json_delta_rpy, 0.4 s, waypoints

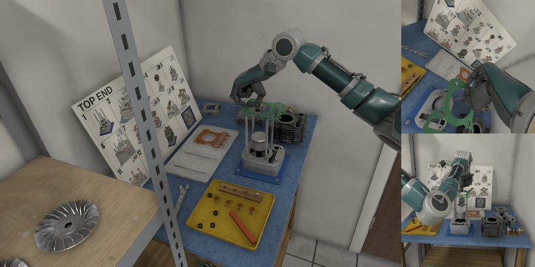R 442 -498 1015, 3 -3 -100, 100 -4 3, 1, tips 18 34 107, 19 56 108, 6 44 66, -10 41 59, -21 40 54. Base. Camera 206 216 1443, 41 -72 -57, -90 -43 -10

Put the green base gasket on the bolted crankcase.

{"arm": {"position": {"x": -0.6, "y": 0.2, "z": -8.5}, "grip": 0.00, "thumb": {"thumb_x": 0.5, "thumb_y": 2.8, "thumb_z": -1.3}, "index": {"index_x": 0.3, "index_y": -2.6, "index_z": -1.3}, "middle": {"middle_x": 0.0, "middle_y": 0.0, "middle_z": -0.1}, "ring": {"ring_x": -0.1, "ring_y": 0.1, "ring_z": -0.3}, "little": {"little_x": 0.7, "little_y": -0.8, "little_z": 0.8}}}
